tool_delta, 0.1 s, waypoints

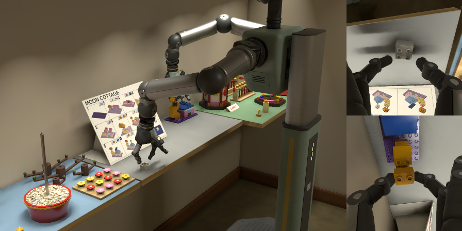R 4 689 2352, 4 100 -3, 81 -4 -58, 24, tips 0 -22 144, 23 84 143, 0 20 146, -23 80 145. L -116 773 1738, -7 98 16, -74 6 -67, 38, tips 0 29 145, 23 -98 133, 0 -27 147, -23 -103 129. Base. Camera 1603, 0 32 95, 100 0 0

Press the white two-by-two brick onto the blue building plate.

R500500499500500499486t500531484i500504497m500455471r500500500 L500500500500500500499t500500500i500496496m500500500r500500501 B500500500
